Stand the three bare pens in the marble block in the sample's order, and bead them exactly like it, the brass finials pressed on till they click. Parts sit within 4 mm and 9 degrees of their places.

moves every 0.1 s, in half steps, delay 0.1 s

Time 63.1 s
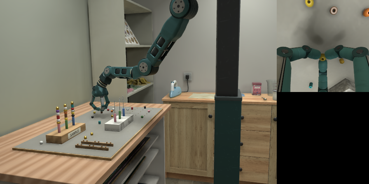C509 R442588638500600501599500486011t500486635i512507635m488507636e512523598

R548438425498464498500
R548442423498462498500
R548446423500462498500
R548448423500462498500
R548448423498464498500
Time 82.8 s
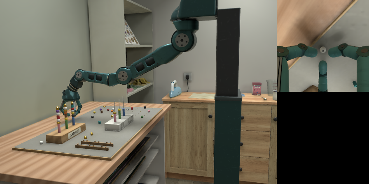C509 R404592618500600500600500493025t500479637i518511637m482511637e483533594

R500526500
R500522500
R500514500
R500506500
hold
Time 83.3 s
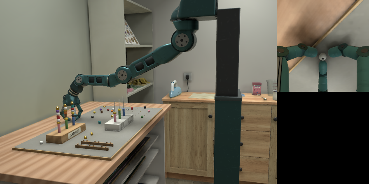C509 R404599618500600500600500492025t500479637i518511637m482511637e483532594

hold
Rt500503500i497498500m503498500
Rt500506500i495497500m505497500
hold
Rt500504500i495497500m505497500
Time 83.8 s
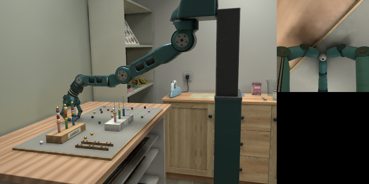C509 R404599618500600500600500492018t500483637i515509637m485509637e483532594

Rt500504500i495497500m505497500
Rt500504500i495497500m505497500
Rt500500499i498499499m501499499
Rt500501497i496498496m504498496
Rt500504496i493496494m506496494
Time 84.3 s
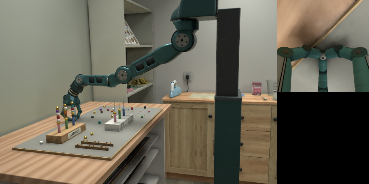C509 R404598618500600500600500492011t500485637i512507638m488507638e483532594

Ri493496494m507496494
hold
Rm506496496
hold
hold
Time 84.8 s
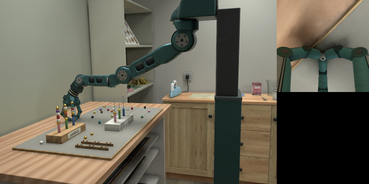C509 R404599618500600500600500492009t500486636i511506636m489506636e483532594

R500496500
R500488500e502490500
R500476500e500474500
R500462500e500464500
R500450500e502464500
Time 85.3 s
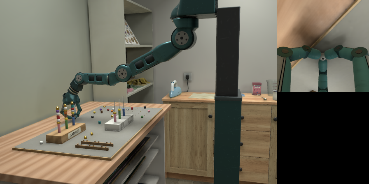C509 R404595618500600500600500492009t500486636i511506636m489506636e483530594

R500450500e502464500
R502458500e502464500
R502460500e502462500
R500460500e500458500
R500462500e500456500
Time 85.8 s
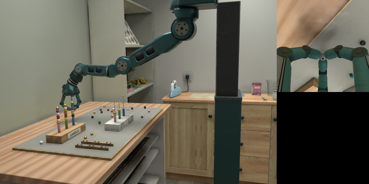C509 R404582618500600500600500492009t500486636i511506636m489506636e483520594

R500458500e500456500
R500458500e500458500
R500458500e500460500
R500462500e500460500
R500462500e500460500
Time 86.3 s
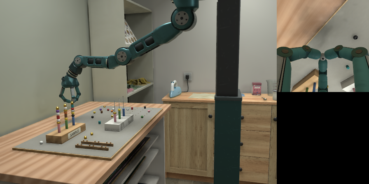C509 R404571618500600500600500492009t500486636i511506636m489506636e483509594

R500462500e500460500
R500460500e500460500
R500466500e500458500
R500478500e498462500
Re500480500
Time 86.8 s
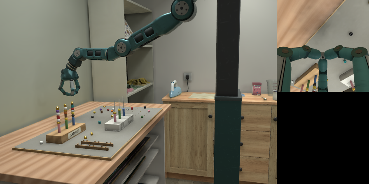C509 R404562618500600500600500492009t500486636i511506636m489506636e483496594

R500498500
hold
hold
hold
hold
R500492500
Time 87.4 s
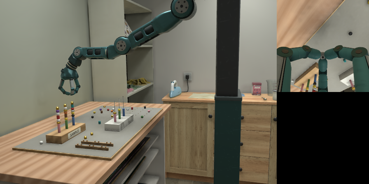C509 R404561618500600500600500492009t500486636i511506636m489506636e483495594

R502484498
R509474494500496500500
R520470486500492500500
R542474472500486500500
R562482457500480500500
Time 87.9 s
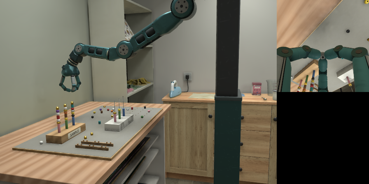C509 R407556616500600500600500496009t500486636i511506636m489506636e486500593

R578490448500476500500
R589494442498474498500
R595498437498470498500
R595500437500468498500
R595504437500468498500
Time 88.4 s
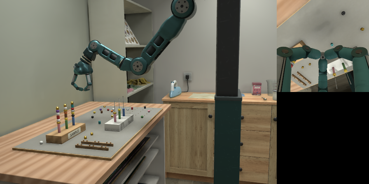C509 R429554601499600500598501520009t500486636i511506636m489506636e502521586

R595506437499470496500
R594508435497470496500i495495496m505496497
R593508437498470498500i495495496m505496497
R593508437500470498500i495495496m505496497
R591510440500472498500i495495496m505496496
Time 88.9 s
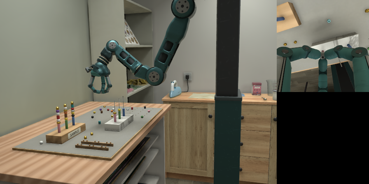C509 R454555584499600500589501546009t500486636i511506636m490506636e521533578

R574510449498478498500i495495496m505496496
R553510465498486498500i495495496m505496496
R527506481500492498500i495495496m505496496
R509504492i495495496m505496496
Ri495495496m505496496
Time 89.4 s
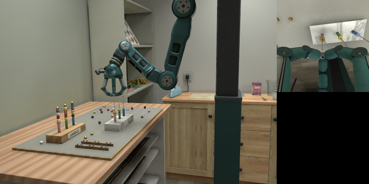C509 R469557575499600500581500558009t500486636i511506636m490506636e535538573

R498500500498500498500i495495496m505496496
Ri495495496m505496496
Ri495495496m505496496
Ri495495496m505496496
R500502500503500504500i495495496m505496496
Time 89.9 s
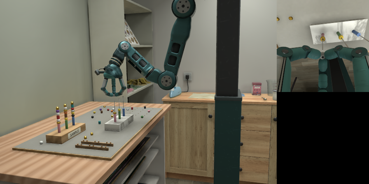C509 R469557574500600499581500558009t500486636i511506636m490506636e535538573

R500504500505500507500i495495496m505496496
R500506500510500512500i495495496m504496496
R502510498516500520500i495495496m504496496
R502512498519500525500i495495496m504496496
R502514498521500527500i495495495m504496496
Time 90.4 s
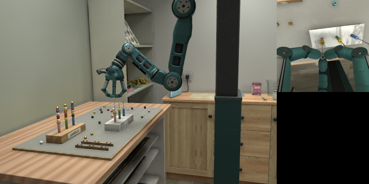C509 R468559575489599508581504559009t500486636i511506636m489506636e541540571

R502514500518500523500i495495496m504496497
R502512500513500518500i495495496m504496497
R500512500508500511500i495495496m504496497
R500512500i495495496m504496497
R500510500i495495496m504496497
